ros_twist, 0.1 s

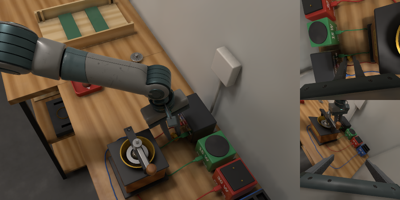R 579 -232 164, 71 31 -63, 65 -64 42, 128. L 756 87 26, 22 -9 -97, -97 -9 -22, 23. Camera 503 -313 831, 23 55 -80, 93 -36 2

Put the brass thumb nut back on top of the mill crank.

right_twist: {linear: {x: 0.000, y: 0.000, z: 0.000}, angular: {x: 0.00, y: 0.00, z: 0.00}}
right_gripper: {position: 0.128}
left_twist: {linear: {x: 0.000, y: 0.000, z: 0.000}, angular: {x: 0.00, y: 0.00, z: 0.00}}
left_gripper: {position: 0.023}
